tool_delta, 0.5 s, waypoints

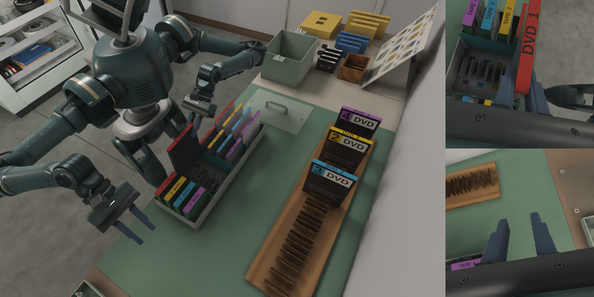R -228 599 217, 58 71 -40, -57 0 -82, 30. L -160 683 598, -38 71 -59, -84 0 54, 14. Base. Camera 892, -6 79 61, 100 7 0

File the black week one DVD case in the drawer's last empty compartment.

R500500500 L472500526500501500486 B500500500
